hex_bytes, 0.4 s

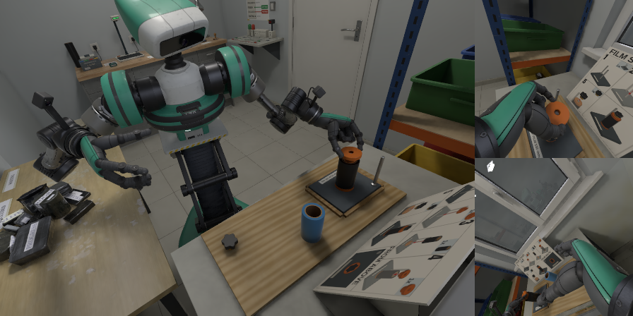R -227 247 383, 97 12 20, 17 24 -96, 96, tips 15 -12 123, 21 106 124, 4 106 125, -13 107 122, -28 104 102. L 281 422 545, 24 71 -66, -94 0 -34, 35, tips 15 -12 124, 15 -78 125, 6 -45 63, -10 -42 56, -22 -42 51. Camera 591, -8 60 80, 99 13 0

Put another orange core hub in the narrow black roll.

8008008008008008000008008008008008008008008008008008008008008008007AB7FC861800800800CC7800800800800800800800800800800800800800800800
